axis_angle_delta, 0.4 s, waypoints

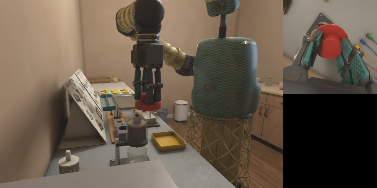R 825 31 252, 0 -1 -100, 23 97 0, 41. Base. Camera 1239 356 365, -75 -63 -21, -64 77 0

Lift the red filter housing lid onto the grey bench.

position: -2.4 6.8 -3.2; rotation: 0.01 -0.01 -1.00 43.9; gripper: 3.2
base: 0.0 0.0 0.0
